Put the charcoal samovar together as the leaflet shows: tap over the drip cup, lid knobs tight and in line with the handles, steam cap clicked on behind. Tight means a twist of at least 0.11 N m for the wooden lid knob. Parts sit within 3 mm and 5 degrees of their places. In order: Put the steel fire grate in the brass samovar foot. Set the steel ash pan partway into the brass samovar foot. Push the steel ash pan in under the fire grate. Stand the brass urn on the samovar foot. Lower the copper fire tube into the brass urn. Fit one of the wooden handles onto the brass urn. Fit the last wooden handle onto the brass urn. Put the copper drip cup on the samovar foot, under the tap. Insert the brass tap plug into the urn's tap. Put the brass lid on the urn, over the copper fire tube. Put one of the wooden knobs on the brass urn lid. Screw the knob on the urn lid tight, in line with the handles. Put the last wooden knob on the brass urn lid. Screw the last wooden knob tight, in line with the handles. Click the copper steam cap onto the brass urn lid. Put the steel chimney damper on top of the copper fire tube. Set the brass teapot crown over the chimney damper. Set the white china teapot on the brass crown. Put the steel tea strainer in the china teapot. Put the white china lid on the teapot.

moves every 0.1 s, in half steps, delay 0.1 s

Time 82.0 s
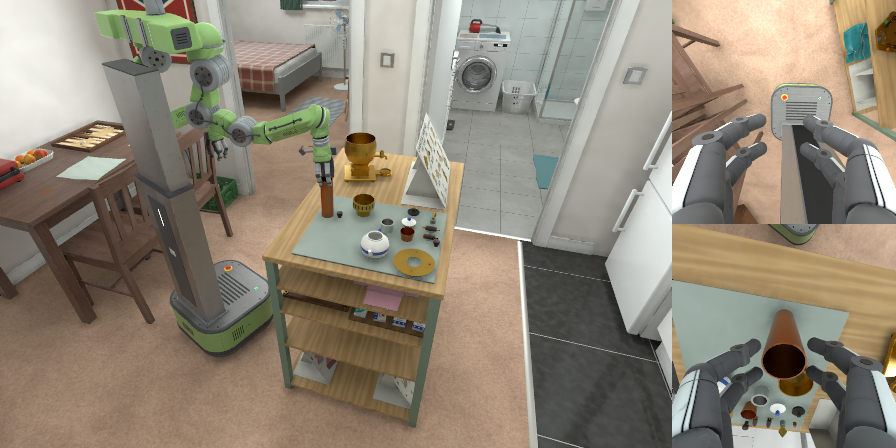C536 R486696588510599498512500599047t519469646i518532646m482532646r482468646e407653607 L348720697500600500575500434040t518528646i518472646m482472646r482528646e280667662

Rt500505499i500492498m500492498r500508498
Rt500512497i500483495m500483495r500517495
R498500500t500516495i500478493m500478493r500522493
R498498500m500481493r500520493
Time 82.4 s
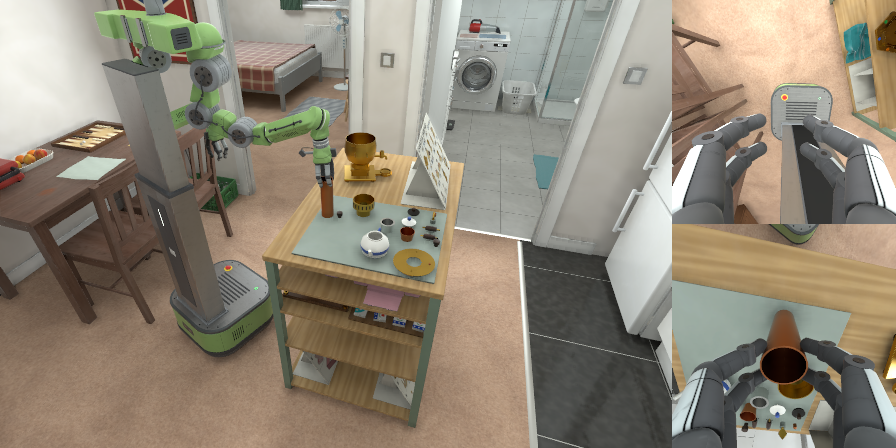C536 R486697588510599498512500599034t519475646i518525646m482524646r482476646e407653607 L348720697500600500575500434040t518528646i518472646m482472646r482528646e280667662

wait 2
R502478507m500482494
R508458518500496500500
R523440541500492500500t499515495i500479493m500480493r500520493
R535432562500490500500t499517494i500476491m500477491r500523491
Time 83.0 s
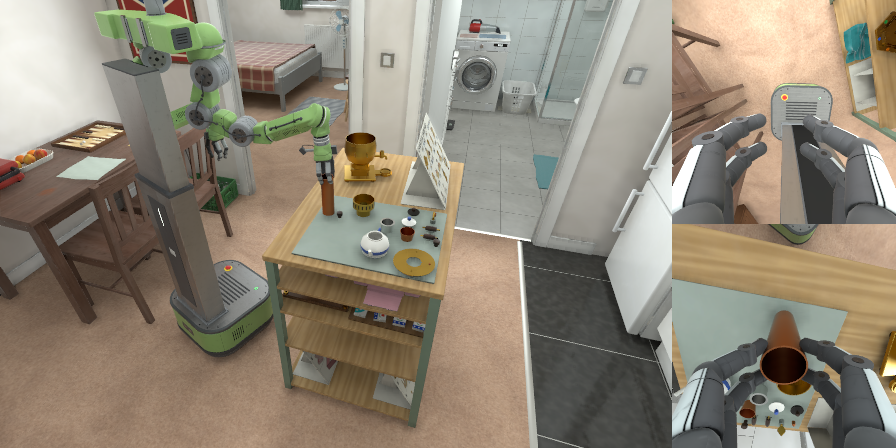C536 R487694590510599498511501599034t519475646i518525646m482524645r482476646e408652607 L348720697500600500575500434040t518528646i518472646m482472646r482528646e280667662

R543430578498486500500t499519492i500473489m500474489r500527489
R545434585498484501500t499520492i500471488m500473489r500528488
R546438589498484501500
R544436591500484500500r500527489
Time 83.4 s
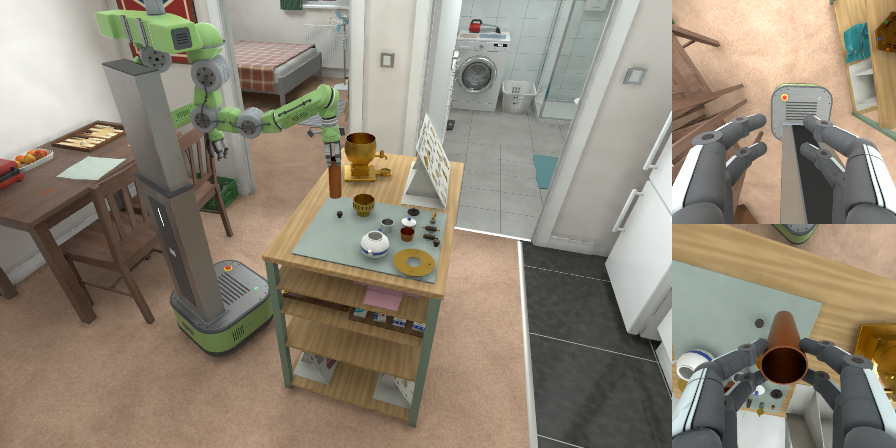C536 R495681604510600498502502600033t519476645i518525645m482523645r482477645e417644611 L348720697500600500575500434040t518528646i518472646m482472646r482528646e280667662

R540436590500484500500
R536434589500484502500
R532430588497484503500
R528428589498484501500
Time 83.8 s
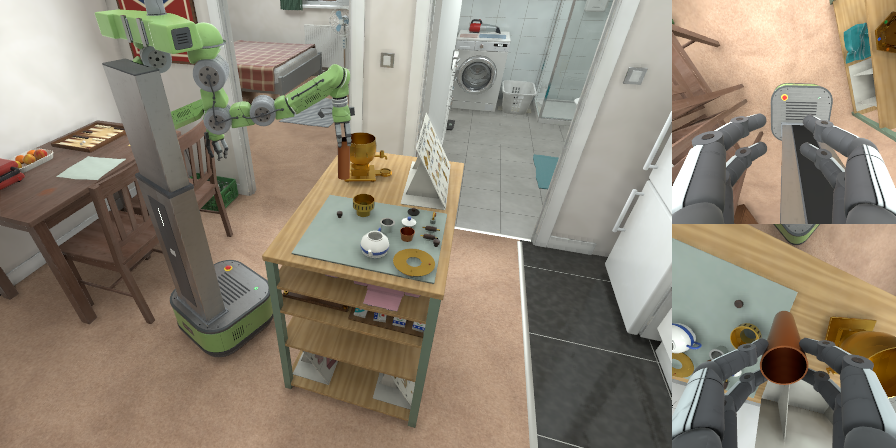C536 R504669623508600498491503600033t519476645i518525646m482523645r482477645e428634617 L348720697500600500575500434040t518528646i518472646m482472646r482528646e280667662

R528430591500482502500
R528434591501482502500
R530440591502484500500
R530448591503486497500e542452547
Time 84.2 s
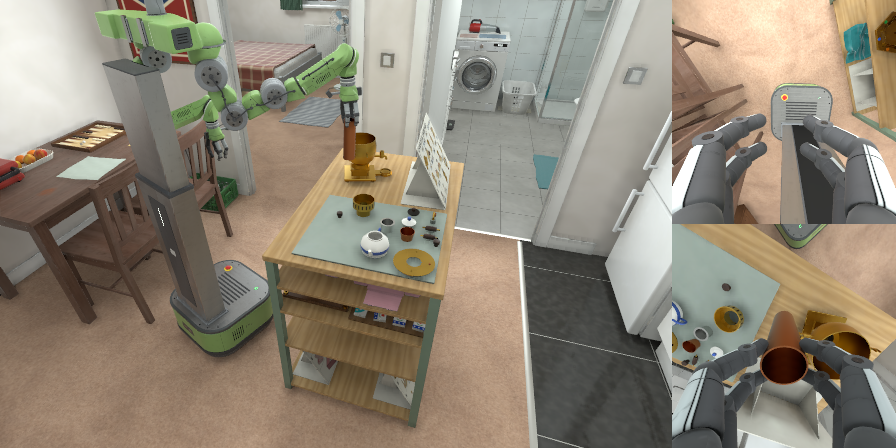C536 R511655641505600497479504598033t519476645i518525646m482523645r482477645e438620626 L348720697500600500575500434040t518528646i518472646m482472646r482528646e280667662

R530462589503486495500e537464544
R529478585505486495500
R529500585507486496500
R531518586508486494500
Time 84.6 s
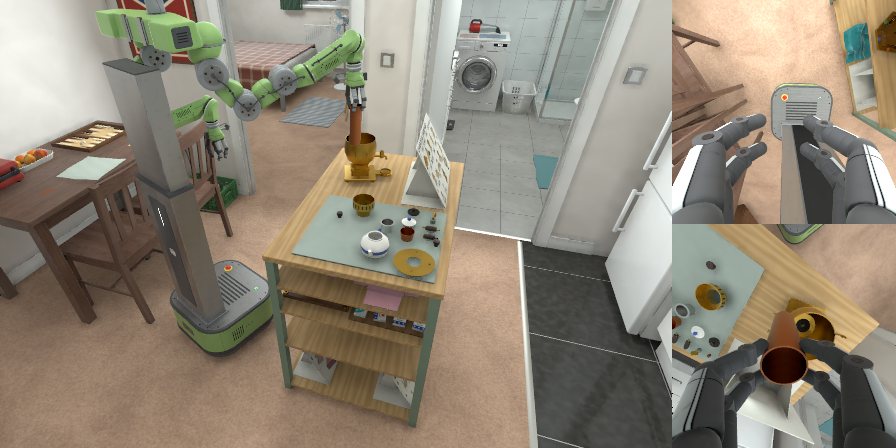C536 R518648660507600499469503595033t519476645i518525645m482523645r482477645e446612635 L348720697500600500575500434040t518528646i518472646m482472646r482528646e280666662

R524538570506490493500
R517552547505494495500
R507570522
R501582504503498497500
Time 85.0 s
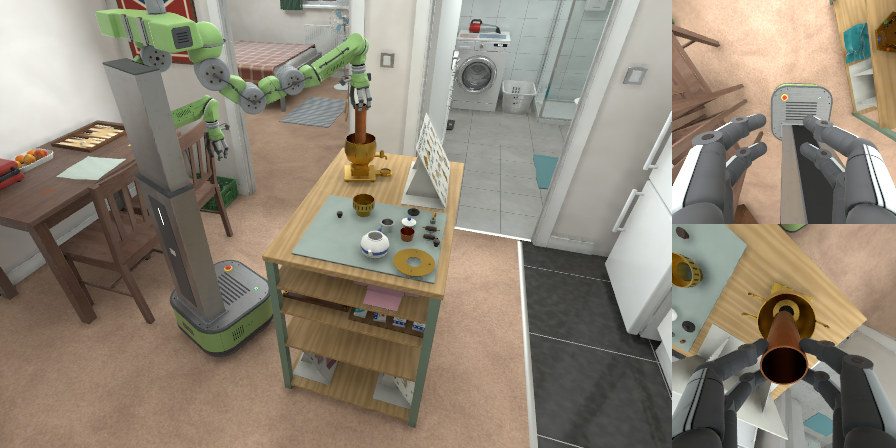C536 R524656676508600503462500592033t519476645i518525646m482523645r482477645e451618643 L348720697500600500575500434040t518528646i518472646m482472646r482528646e280666662

R497588497
R495580495
R497562497
R496544499
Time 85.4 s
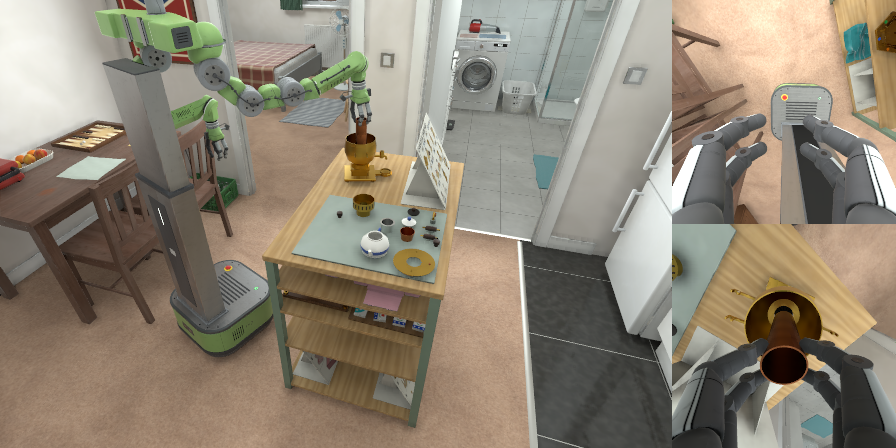C536 R524672676509599504461500592033t519476645i518525645m482523645r482477645e450627642 L348720697500600500575500434040t518528646i518472646m482472646r482528646e280666662

R498518500
R494504499
hold
hold
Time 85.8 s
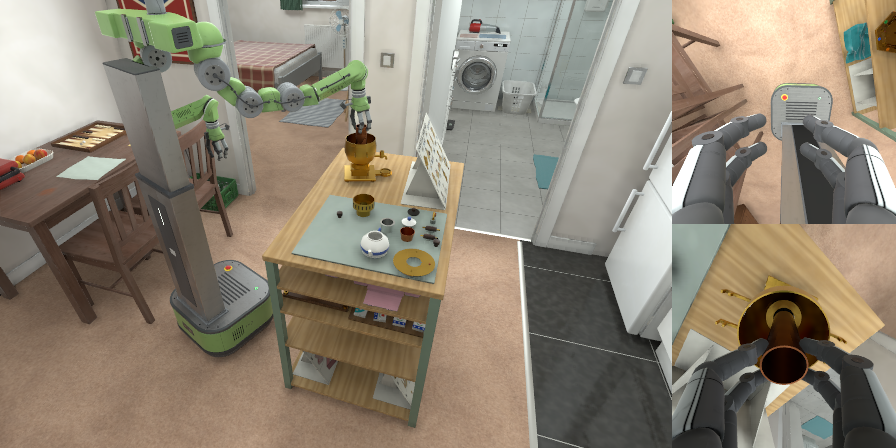C536 R524678676510599504461500592033t519476645i518525646m482523645r482477645e449631642 L348720697500600500575500434040t518528646i518472646m482472646r482528646e280666662

hold
hold
hold
hold
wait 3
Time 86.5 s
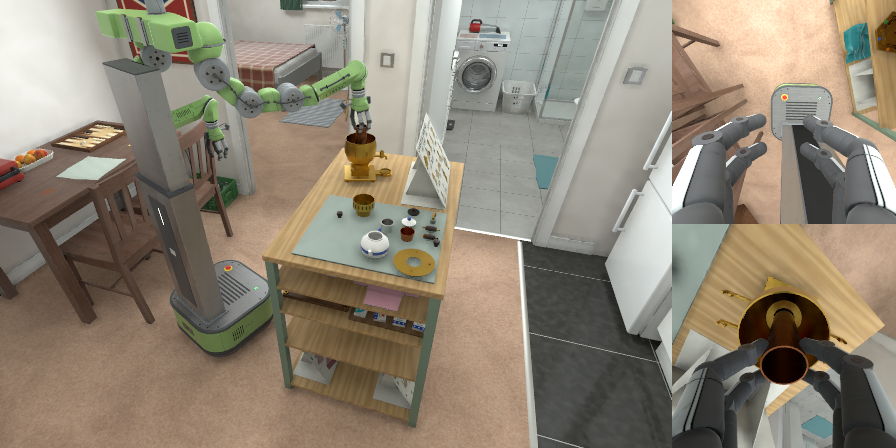C536 R524678676510599504461500592033t519476645i518525646m482523645r482477645e449631642 L348720697500600500575500434040t518528646i518472646m482472646r482528646e280666662

R493496496
R491496496
R492500498500500502500
hold
R496500499
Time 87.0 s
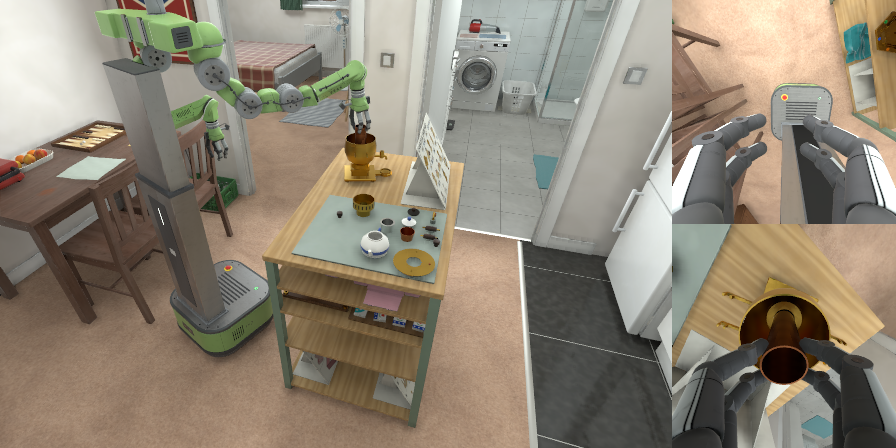C536 R523679675509600504461500592033t519476645i518525646m482523645r482477645e449632642 L348720697500600500575500434040t518528646i518472646m482472646r482528646e280666662

hold
R496496499
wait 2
R498496501
R498498501i501471487m501473489r501527489
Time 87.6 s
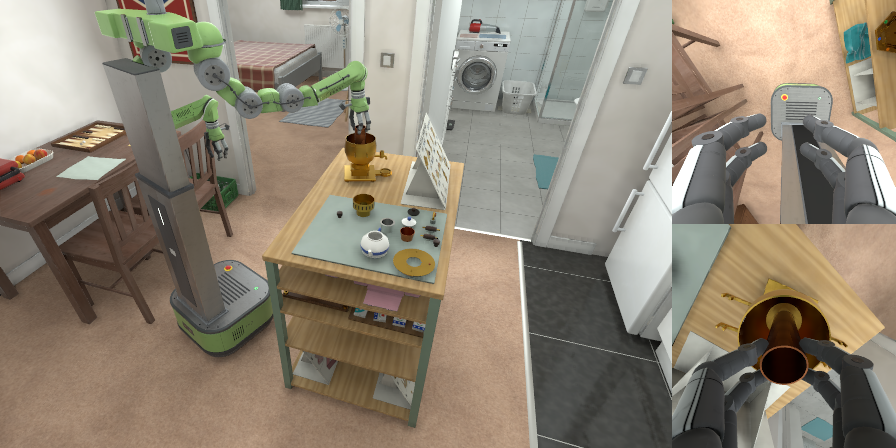C536 R523679675509600504461500592033t519476645i518525646m482523645r482477645e449632642 L348720697500600500575500434040t518528646i518472646m482472646r482528646e280666662

R498504500i501471487m501473489r501527489
R496510499i501471487m501473489r501527489
R496508499i501471488m501473489r501527489
R496500499i501471488m501473489r501527489
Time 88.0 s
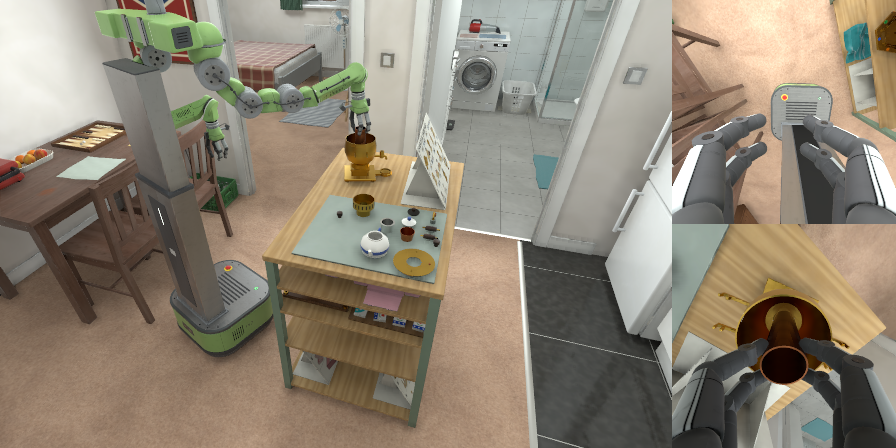C536 R524681676509600504461500592033t519476645i518524645m482523645r482477645e449633642 L348720697500600500575500434040t518528646i518472646m482472646r482528646e280666662

Ri501471488m501473489r501527489
Ri501471488m501473489r501527489
Ri501471488m501473489r501527489
Rt499520492i501471488m501473489r501527489
Ri501471488m501473489r501527489
Ri501471488m501473489r501527489
R496498499i501471488m501473489r501527489
R496508499i501471488m501473489r501527489
R496520499i501471488m501473489r501527489
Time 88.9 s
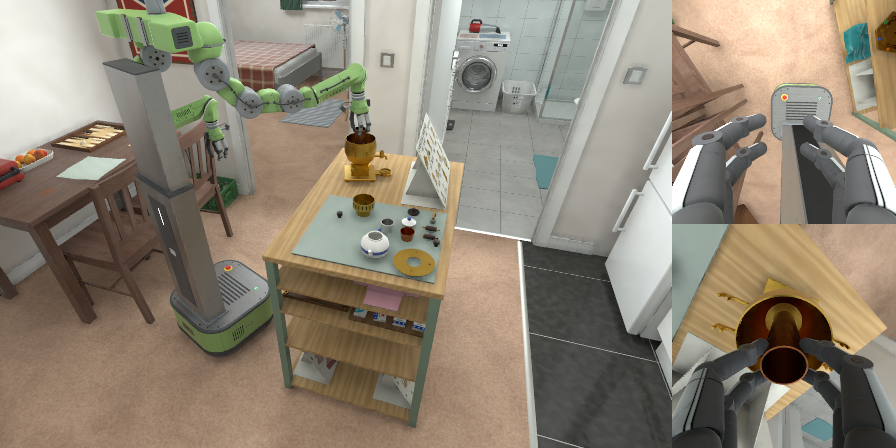C536 R524681676509600504461500592033t519476645i518524645m482523645r482477645e449633642 L348720697500600500575500434040t518528646i518472646m482472646r482528646e280666662

R498516500i501471487m501473489r501527489
R498504500500500498500i501471487m501473489r501527489
Ri501471488m502473489r502527489
Ri502471488m502473489r502527489
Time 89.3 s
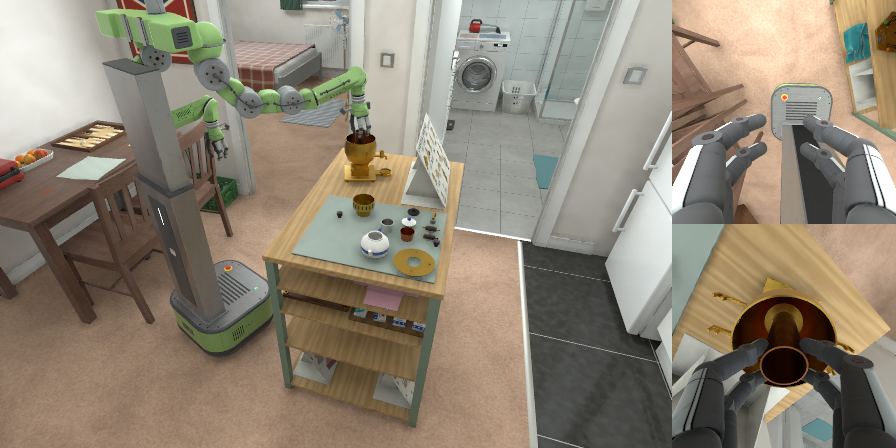C536 R524684676509600504461500592033t519476645i518524645m482523645r482477645e449634642 L348720697500600500575500434040t518528646i518472646m482472646r482528646e280666662

Ri502471488m502473489r502527489
Ri502471488m502473489r502527489
Ri502471488m502473489r502527489
Ri502471488m502473489r502527489
R496496499i502471488m502473489r502527489
Ri502471488m502473489r502527489
R498496500i502471488m502473489r502527489
Ri502471488m502473489r502527489
R498498500t499517493i501475490m502477491r502523491
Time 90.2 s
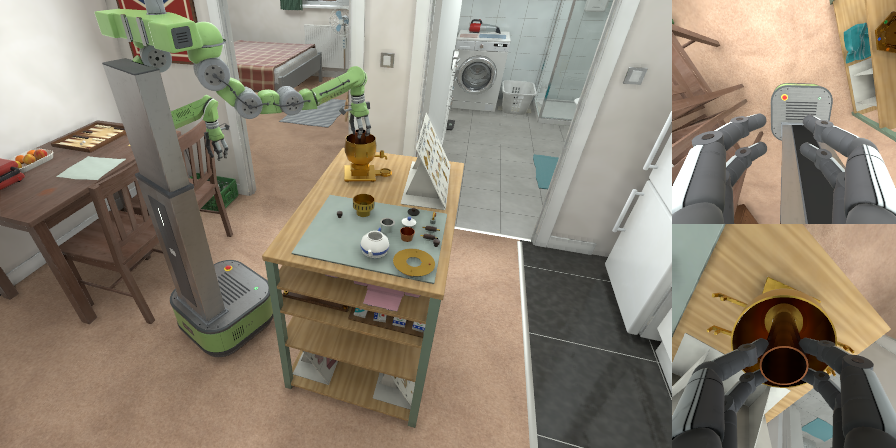C536 R524684676509600504461500592033t519476645i518525645m482524645r482477645e448635642 L348720697500600500575500434040t518528646i518472646m482472646r482528646e280666662

Rt500507498i501489497m501490497r501510497
Rt500499500i500500501m500500501r500500501
Rt500499500i500501500m500501500r500499500
Rt500499500i500501500m500501500r500499500
Rt500499499i500501499m500502499r500499499
Rt500496500i500503500m500504500r500496500
Rt499490500i500509500m500510500r500490500
Rt499492501i500509501m500510501r500490501
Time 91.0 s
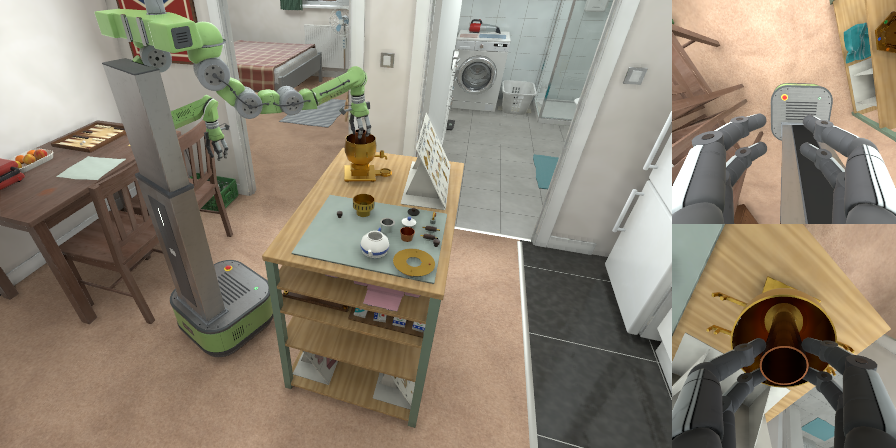C536 R524684676509599504461500592042t519471645i518529646m482528646r482472646e448635642 L348720697500600500575500434040t518528646i518472646m482472646r482528646e280666662

Ri500506501m500506501r500493501
R496496499r500498501
R496482499
R497464497t500501500i500498500m500498500r500502500
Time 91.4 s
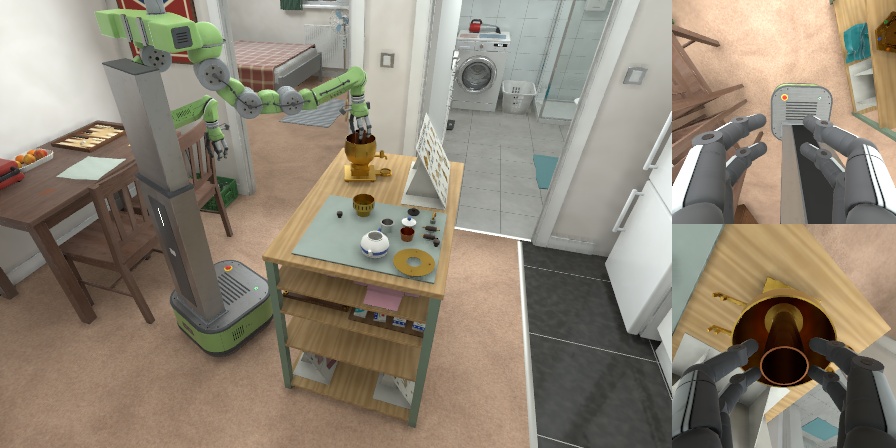C536 R524684676509599504461500592057t518464646i518536647m482536647r482464647e448635642 L348720697500600500575500434040t518528646i518472646m482472646r482528646e280666662

R490458489500502500500t500507501i500493500m500493500r500507500
R480464479501504502500t500512501i500488500m500488500r500512500
R465480457501508502500t500512500i500488500m500488500r500512500
R450490435501512504500t500505498i500492498m500492498r500508498
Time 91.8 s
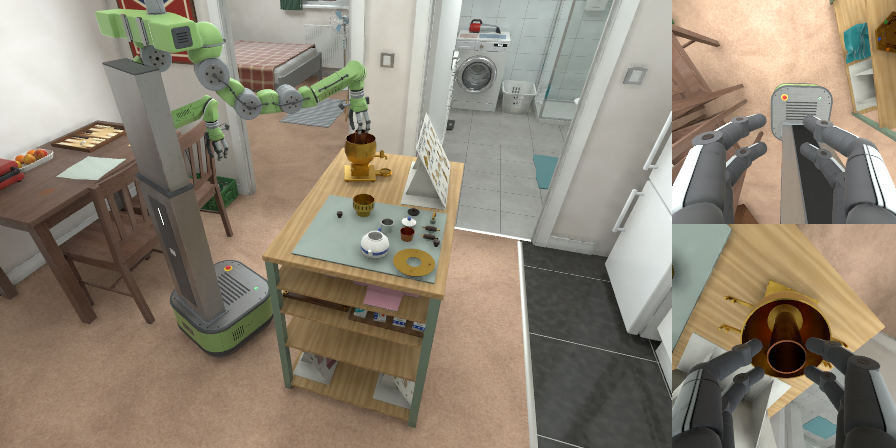C536 R522677673509599504463499593039t518473647i518528647m482528647r482472647e446634639 L348720697500600500575500434040t518528646i518472646m482472646r482528646e280666662

R437506419502516507500t500502500i500499500m500499500r500502500
R432516414502518507500t500502499i500497499m500497499r500503499
R430526413501518506500t500511497i500486496m500486496r500514496
R432530414501518506500t500500501i500500501m500500501r500501500
